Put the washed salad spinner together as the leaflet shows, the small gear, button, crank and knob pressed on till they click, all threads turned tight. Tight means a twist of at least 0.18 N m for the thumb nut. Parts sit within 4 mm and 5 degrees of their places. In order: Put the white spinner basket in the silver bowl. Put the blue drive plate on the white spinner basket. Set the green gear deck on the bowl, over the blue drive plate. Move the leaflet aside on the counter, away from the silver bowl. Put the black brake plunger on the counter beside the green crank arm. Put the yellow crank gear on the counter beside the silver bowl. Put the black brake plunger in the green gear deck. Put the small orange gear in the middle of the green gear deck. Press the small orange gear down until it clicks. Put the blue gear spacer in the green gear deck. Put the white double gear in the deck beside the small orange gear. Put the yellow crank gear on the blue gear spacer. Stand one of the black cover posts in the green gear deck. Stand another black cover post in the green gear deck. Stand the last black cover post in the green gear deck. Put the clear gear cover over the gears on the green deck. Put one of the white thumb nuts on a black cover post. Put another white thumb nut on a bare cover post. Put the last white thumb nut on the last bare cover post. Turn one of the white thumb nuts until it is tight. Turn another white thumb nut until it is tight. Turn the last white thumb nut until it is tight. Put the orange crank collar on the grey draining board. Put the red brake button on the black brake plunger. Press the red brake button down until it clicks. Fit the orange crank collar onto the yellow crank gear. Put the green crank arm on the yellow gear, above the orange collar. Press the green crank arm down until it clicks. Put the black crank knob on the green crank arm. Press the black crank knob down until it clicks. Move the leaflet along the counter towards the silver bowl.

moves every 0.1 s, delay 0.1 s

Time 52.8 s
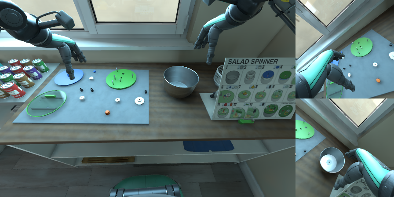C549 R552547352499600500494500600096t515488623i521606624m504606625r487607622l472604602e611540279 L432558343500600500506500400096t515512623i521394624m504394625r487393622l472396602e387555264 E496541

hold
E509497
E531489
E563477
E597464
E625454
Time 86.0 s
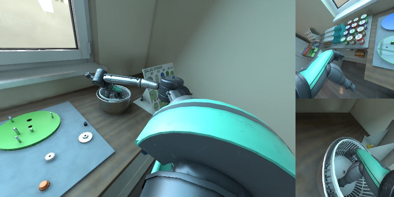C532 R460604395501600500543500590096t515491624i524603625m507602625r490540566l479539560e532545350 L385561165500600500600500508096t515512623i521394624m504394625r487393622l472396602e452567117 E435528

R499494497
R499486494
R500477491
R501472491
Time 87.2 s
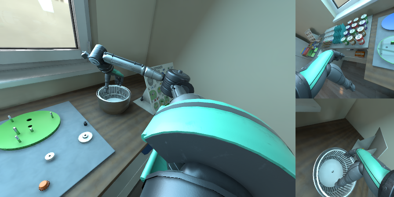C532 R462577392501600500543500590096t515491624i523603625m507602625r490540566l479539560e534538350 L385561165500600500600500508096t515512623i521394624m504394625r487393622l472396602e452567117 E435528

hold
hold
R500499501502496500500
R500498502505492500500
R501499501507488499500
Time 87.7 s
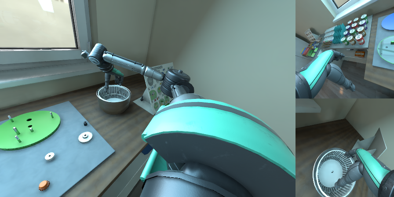C532 R462577392501600501541499591096t515491624i523603625m507602625r490540566l479539560e535538350 L385561165500600500600500508096t515512623i521394624m504394625r487393622l472396602e452567117 E435528

R501500500508486499500
R501501500508486500500
R501503501507488500500
R501502500504493500500
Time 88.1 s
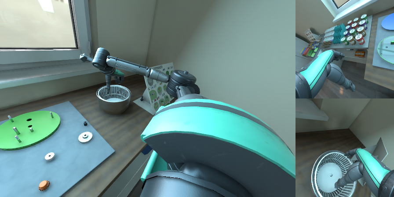C532 R462576393500599512524488596096t515491624i523603625m507602625r490540566l479539560e541538349 L385561165500600500600500508096t515512623i521394624m504394625r487393622l472396602e452567117 E435528

R500501500
hold
hold
R499507500
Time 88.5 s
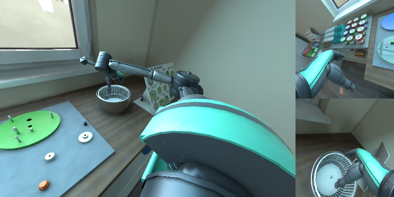C532 R462577393499599516518485597096t515491624i523603625m507602625r490540566l479539560e543538348 L385561165500600500600500508096t515512623i521394624m504394625r487393622l472396602e452567117 E435528

R498515500
R497524501
R496529501
R496534500
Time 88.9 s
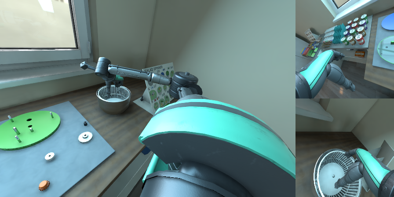C532 R461584393499599516518485597096t515491624i523603625m507602625r490540566l479539560e543539349 L385561165500600500600500508096t515512623i521394624m504394625r487393622l472396602e452567117 E435528

R497535499
R499530500
R500525500
R500518500
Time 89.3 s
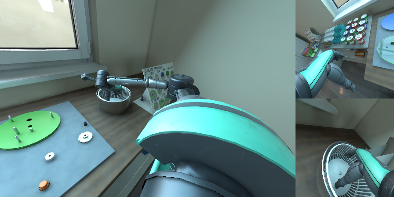C532 R460598393499599516518485597096t515491624i523603625m507602625r490540566l479539560e541541349 L385561165500600500600500508096t515512623i521394624m504394625r487393622l472396602e452567117 E435528

R500511500
R500505501
R500501502
R499499502
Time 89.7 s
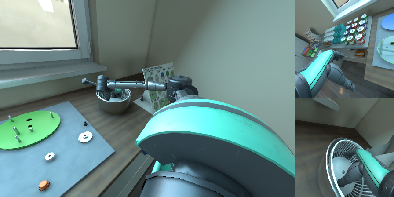C532 R460602393499599516518485597096t515491624i523603625m507602625r490540566l479539560e540543349 L385561165500600500600500508096t515512623i521394624m504394625r487393622l472396602e452567117 E435528

R499499502
R499500503
R500500503
R500499503
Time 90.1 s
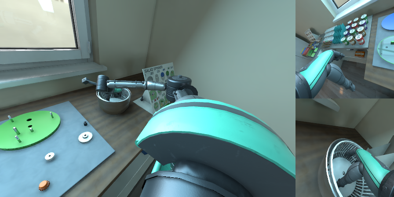C532 R459602394499599516518485597096t515491624i523603625m507602625r490540566l479539560e539543349 L385561165500600500600500508096t515512623i521394624m504394625r487393622l472396602e452567117 E435528

R500499502
R500499502
R499500502
R499500503
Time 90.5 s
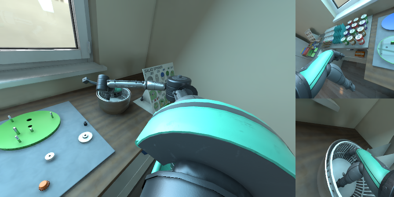C532 R459602395499599516518485597096t515491624i523602625m507602625r490540566l479539560e539543349 L385561165500600500600500508096t515512623i521394624m504394625r487393622l472396602e452567117 E435528

R499500503
R500500503
R500499502
R500499501
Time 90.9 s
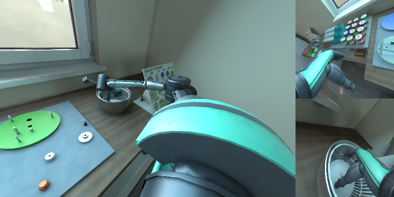C532 R459602397499599515518485597096t515491624i523602625m507602625r490540566l479539560e539543349 L385561165500600500600500508096t515512623i521394624m504394625r487393622l472396602e452567117 E435528

hold
R501500497
R501500495
R501500496
hold
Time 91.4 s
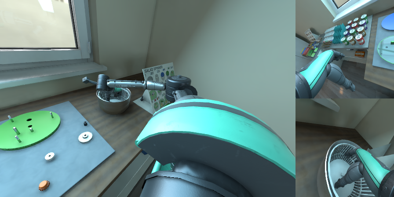C532 R459602396499599516518485597096t515491624i523602625m507602625r490540566l479539560e539543349 L385561165500600500600500508096t515512623i521394624m504394625r487393622l472396602e452567117 E435528

hold
hold
R501494498
R501486496
R501478494
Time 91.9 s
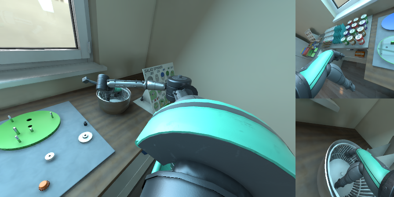C532 R459601395499599516518485597096t515491624i523602625m507602625r490540566l479539560e539543349 L385561165500600500600500508096t515512623i521394624m504394625r487393622l472396602e452567117 E435528

R502473494
R503468496
R503464498
R503467499
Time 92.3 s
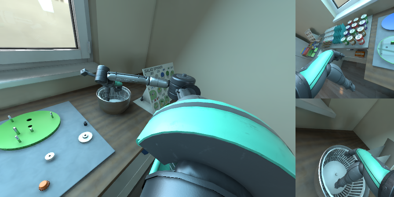C532 R460589393499599516518485597096t515491624i523602625m507602625r490540566l479539560e542541349 L385561165500600500600500508096t515512623i521394624m504394625r487393622l472396602e452567117 E435528

R503472499
R502480499
R501486500
R501493500
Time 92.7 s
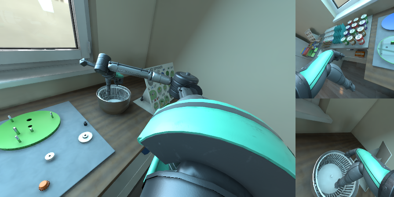C532 R461578393499599516518485597096t515491624i523602625m507602625r490540566l479539560e543539349 L385561165500600500600500508096t515512623i521394624m504394625r487393622l472396602e452567117 E435528

R501497500
hold
hold
R500495500
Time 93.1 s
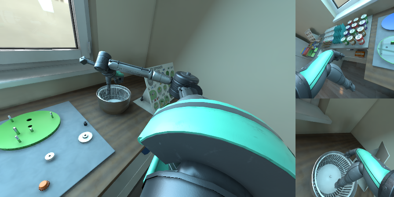C532 R462577393499599516518485597096t515491624i523602625m507602625r490540566l479539560e543538349 L385561165500600500600500508096t515512623i521394624m504394625r487393622l472396602e452567117 E435528

R500491500
R500492500
R500497500
hold
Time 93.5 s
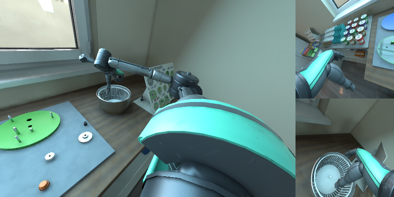C532 R462575393499599516518485597096t515491624i523602625m507602625r490540566l479539560e543538349 L385561165500600500600500508096t515512623i521394624m504394625r487393622l472396602e452567117 E435528

hold
B500503503
B500513513
B499527526
B499540537
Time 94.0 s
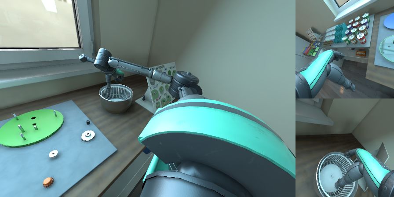C533 R461576392499599515518486597096t515491624i523602625m507602625r490540566l479539560e544538348 L385560165499600499600501508096t515512623i521394624m504394625r487393622l472396602e451567117 E435528

B498549545
B498552548
B498550547
B498543540
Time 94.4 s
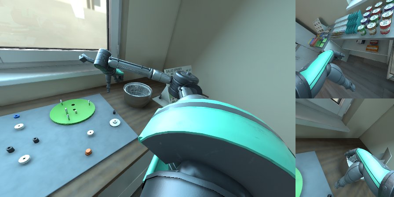C532 R461574393499599516518484597096t515491624i523602625m507602625r490540566l479539560e547538351 L385561165500600500600500508096t515512623i521394624m504394625r487393622l472396602e453567121 E435528

B499532530
B500517517
hold
hold
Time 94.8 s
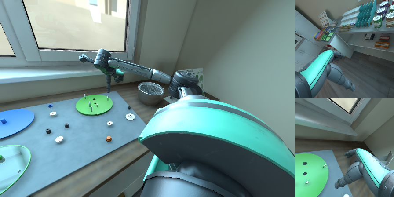C532 R461574393500599516518484597096t515491624i523602625m507602625r490540566l479539560e543538350 L385562165500600501600500508096t515512623i521394624m504394625r487393622l472396602e453567118 E435528

hold
hold
hold
hold
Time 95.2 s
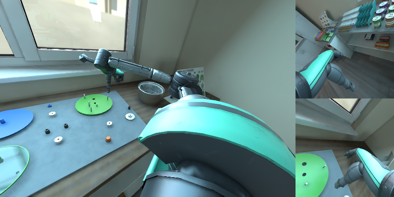C532 R461575393499599516518485597096t515491624i523602625m507602625r490540566l479539560e543538349 L385561165500600500600500508096t515512623i521394624m504394625r487393622l472396602e452567117 E435528

hold
hold
E511498
E535495
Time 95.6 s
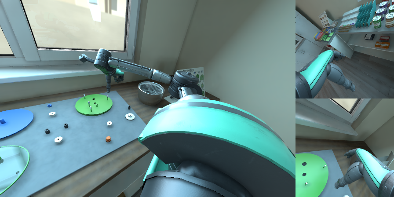C532 R462575393499599516518485597096t515491624i523602625m507602625r490540566l479539560e543538348 L385561165500600500600500508096t515512623i521394624m504394625r487393622l472396602e452567117 E435528

E566491
E589488
E591487
E570490
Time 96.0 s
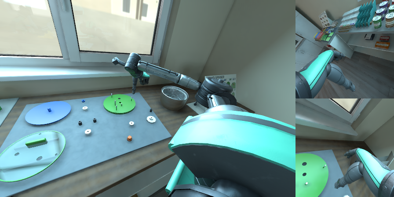C533 R505574397503599515543485589096t515491624i523602625m507602625r490540566l479539560e572538333 L372561197500600500598500482096t515512623i521394624m504394625r487393622l472396602e425567133 E450526

hold
hold
hold
hold
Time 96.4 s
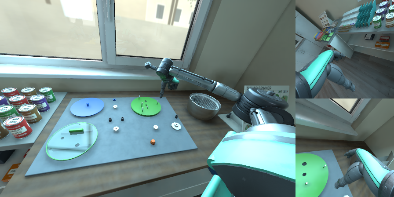C533 R537574392506599514559485580096t515491624i523602625m507602625r490540566l479539560e590538317 L369561221500600500593500464096t515512623i521394624m504394625r487393622l472396602e408567148 E461525

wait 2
R499499500t500501500i500499500m500499500
R493496499t500507500i500493500m500493500
R484493498500498500500t500513500i500488500m500488500
R472494498500496500500t500513500i500488500m500488500
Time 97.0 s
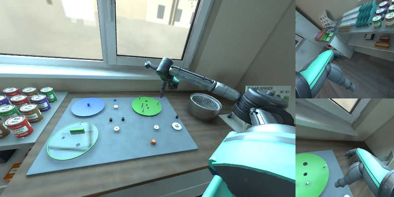C533 R535573392506599514559485579088t515495624i523598626m507598625r490540566l479539560e590538318 L369561221500600500593500463096t515512623i521394624m504394625r487393622l472396602e408567148 E461525

R463499497499494500500t500512500i501489500m500488500
R454503496499490500500t500513500i500488500m500488500
R448506496499487500500t500514500i500488500m500488500
R444508496498485501500t500512500i500488500m500488500
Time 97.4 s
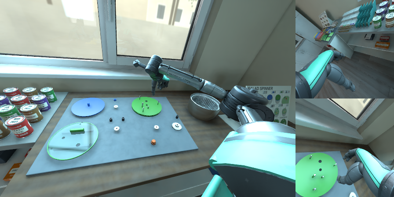C533 R519573391505599514549486586056t515511624i524582625m506583625r490540566l479539560e582540323 L369561221500600500593500463096t515512623i521394624m504394625r487393622l472396602e408567148 E461525

R442508495498484501500t500510500i500489500m500488500e470504513
R442508495498483500500t500502500i500498500m500498500
R443508495499481500500t501516497i499492499m500492498r500500498l500501498
R444508495498481500500t500501500i500498500m500498500r500499500l500501500
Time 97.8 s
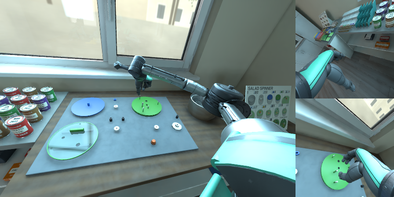C533 R495577388502599511528489595036t515521624i523572626m507572625r490540566l479539560e569542328 L369560221500600500593500463096t515512623i521394624m504394625r487393622l472396602e408567148 E461525

R445508496498481500500t500507499i500495499m500495499r500499500
R444508496498480501500t501518494i499489497m499489497r500500498l500500499
R444508496499480501500t500498501i500501501m500501501r500500501l500499501e467501504
R444508495499481500500i501503501
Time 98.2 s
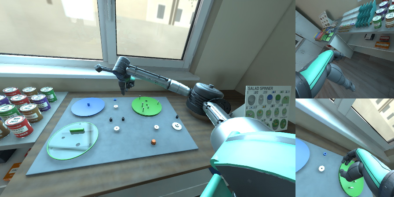C533 R471580386499600508501492600012t516536621i523563624m506563623r490540564l479540558e556544331 L369560221500600500593500463096t515512623i521394624m504394625r487393622l472396602e408567148 E461525

R443507496499481500500r500500502
R443508496498482500500
R443508496499483500500i500501500
R443508495499485500500t500499500
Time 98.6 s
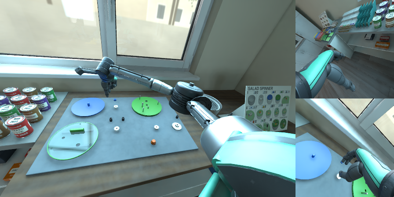C533 R448584384498600505475495597029t515525625i524569625m506569626r490540566l478539560e539545331 L369561221500600500593500463096t515512623i521394624m504394625r487393622l472396602e408567148 E461525

R446508496500487500500
R452508497500490500500e456496486
R461509497500492500500e461496485
R472509498
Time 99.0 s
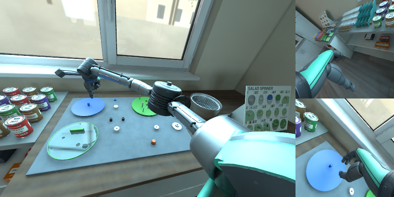C533 R426587382499600503458496591030t515525625i524569625m506570626r490540566l478539560e520545327 L369561221500600500593500463096t515512623i521394624m504394625r487393622l472396602e408567148 E461525

R482509499501498501500
R492507501
hold
hold
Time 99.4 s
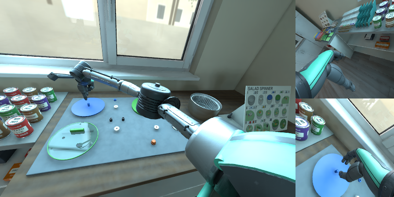C533 R420591382498600504455496589030t515525625i524569625m506570626r490540566l478539560e510545322 L369561221500600500593500463096t515512623i521394624m504394625r487393622l472396602e408567148 E461525

R501499500500500500500
hold
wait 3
R499499500
R499499499
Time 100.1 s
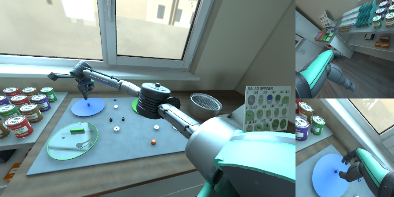C533 R420591382498600504455496589030t515525625i524569625m506570626r490540566l478539560e510545322 L369561221500600500593500463096t515512623i521394624m504394625r487393622l472396602e408567148 E461525

hold
hold
hold
R502506500500496500500
R503513500500491500500
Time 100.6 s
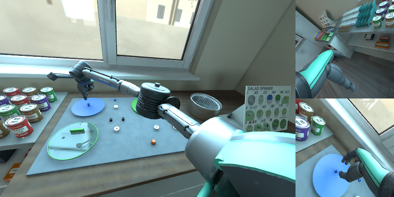C533 R419591382498600504455496589030t515525625i524569625m506570626r490540566l478539560e510545322 L369561221500600500593500463096t515512623i521394624m504394625r487393622l472396602e408567148 E461525

R505520501500488500500
R505522501500488500500
R503522500499492500500
R501520500
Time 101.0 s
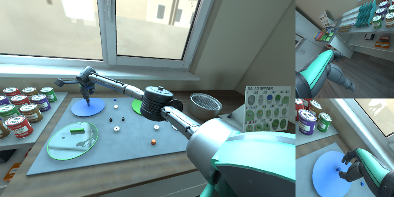C533 R421598382498600504442496582030t515525625i524569625m506570626r490540566l478539560e514549323 L369561221500600500593500463096t515512623i521394624m504394625r487393622l472396602e408567148 E461525

R500515500
R501510500
R501504500
hold
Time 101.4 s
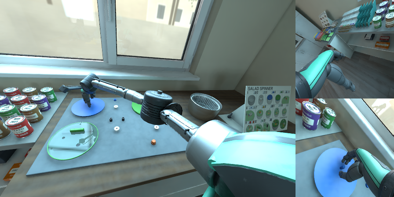C533 R421604382498600503440496580030t515525625i524569625m506570626r490540566l478539560e514552323 L369561221500600500593500463096t515512623i521394624m504394625r487393622l472396602e408567148 E461525

hold
Rt500504500i500497500m500497500
R500500500t500506500i500495500m500494500
Ri500495500
Rt500505500i500495500m500494500
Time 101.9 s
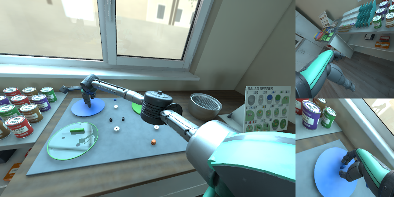C533 R421605382498600503440496580025t515527625i524567625m506567626r490540566l478539560e514552323 L369561221500600500593500463096t515512623i521394624m504394625r487393622l472396602e408567148 E461525

Rt500504500i500495500m500494500
Rt500505500i500495500m500494500
Rt500505500i500495500m500494500
Rt500505500i500494500m500494500
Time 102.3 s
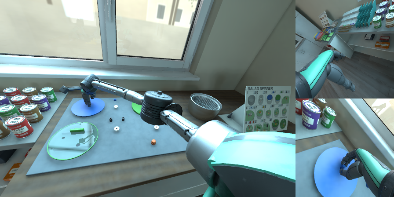C533 R421605382498600503440496580012t515533625i524561626m506560626r490540566l478539560e514552323 L369561221500600500593500463096t515512623i521394624m504394625r487393622l472396602e408567148 E461525

Rt499500500i500494500m500494500
Ri500494500m500499500
Rt500505498i499498499m500497498
Rt501513496i499497498m499495497r500501498l500501498
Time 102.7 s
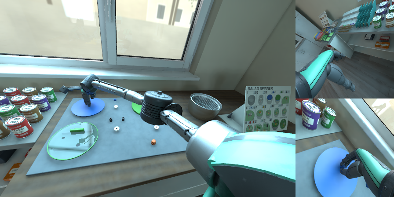C533 R421605382498600503440496580006t515534625i524555626m507555627r490540566l478539560e514552323 L369561221500600500593500463096t515512623i521394624m504394625r487393622l472396602e408567148 E461525

Rt502519494i498495497m499492496r500500497l501500497
Rt502515496i499495498m499494497l501501497
Rt501512496i498493498m500494497r500500497l501501497
R500496500r500500497
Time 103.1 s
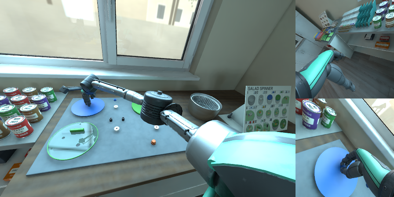C533 R421605382498600503440496580002t515538624i524556626m506554625r490540564l479539557e514552323 L369561221500600500593500463096t515512623i521394624m504394625r487393622l472396602e408567148 E461525

R500493500r500500497l500500498
R500488500r500500497l500500498
R500485500
R500482500r500501497l500501498
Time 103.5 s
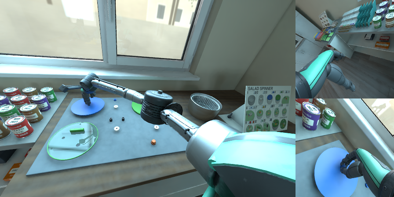C533 R421603382498600503440496580003t515538624i524556626m506554625r490540560l479540555e514551323 L369561221500600500593500463096t515512623i521394624m504394625r487393622l472396602e408567148 E461525

R501482499t501513496i498492497m499494497l500501498
R500488499t501515495i498491496m499493497r500501498l500501498
Rt501517494i498490496m499492496l500501498
Rr499501499
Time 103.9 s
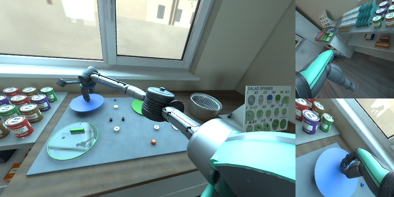C533 R421596382498600503440496580002t515538624i523556626m506554625r490541558l478541552e514549324 L369561221500600500593500463096t515512623i521394624m504394625r487393622l472396602e408567148 E461525

hold
R502498500t501516494r499501499
R507493501
R515489501e519495509
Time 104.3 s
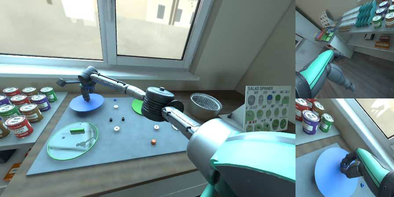C533 R421596382498600503440496580002t515538624i524556626m505553625r490542557l478542551e515549324 L369561221500600500593500463096t515512623i521394624m504394625r487393622l472396602e408567148 E461525

R525487502
R536488503
R547490504500501500500
R554491504
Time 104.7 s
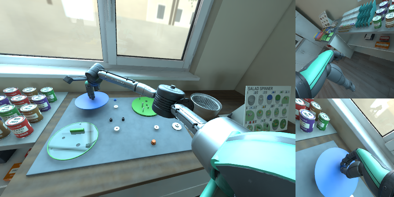C533 R431592383498600503440496580002t515538624i524556626m505553625r490542556l478542551e526548328 L369561221500600500593500463096t515512623i521394624m504394625r487393622l472396602e408567148 E461525

R558491505499501500500
R559492505499501500500e554495503
R559491505499502500500
R559491504
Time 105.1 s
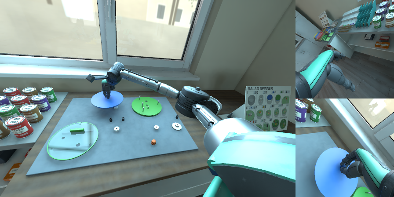C533 R453588385497600504442495581002t515538624i524556626m505553625r490542556l478542551e549548331 L369561221500600500593500463096t515512623i521394624m504394625r487393622l472396602e408567148 E461525

R559491504499502499500
R559492505
R559491505499502500500
R559492505i498489496m500494497r500501499
